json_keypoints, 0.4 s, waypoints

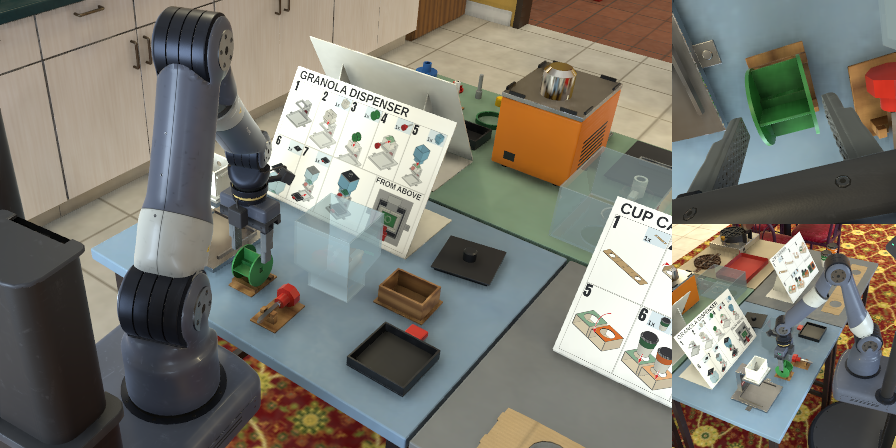R 409 99 81, 0 0 -100, -8 -100 0, 62. Base. Camera -583 -626 991, 72 39 -57, 50 -86 4
{"arm": {"points": [408.5, 98.9, 201.3, 412.1, 139.7, 81.2, 405.2, 57.6, 81.4]}, "base": [0.0, 0.0, 0.000]}

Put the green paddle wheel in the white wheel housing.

{"arm": {"points": [408.9, 99.1, 196.8, 411.2, 126.4, 76.7, 406.6, 71.0, 76.9]}, "base": [0.1, 0.2, 0.000]}
